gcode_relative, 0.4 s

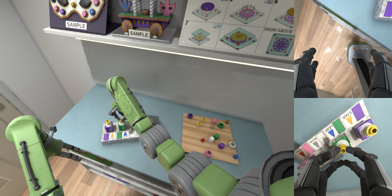R 600 54 142, 1 3 -100, 56 82 3, 11, tips 19 -12 146, 18 14 146, -18 7 144, -18 -5 144. L 396 334 166, 0 0 -100, 0 -100 0, 126, tips 18 74 147, 18 -74 147, -18 -74 147, -18 74 147. Base. Head -10 45. Camera 114 -12 776, 70 -12 -71, -17 -99 0

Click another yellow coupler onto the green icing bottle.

T1 G91 G1 X0.0 Y0.0 Z0.0 A0.0 B0.0 C0.0 S18.5
T1 M100 (thumb) 0.0 -11.6 2.3
T1 M100 (index) 0.0 15.2 4.2
T1 M100 (middle) 0.0 11.9 2.8
T1 M100 (ring) 0.0 -11.5 2.9
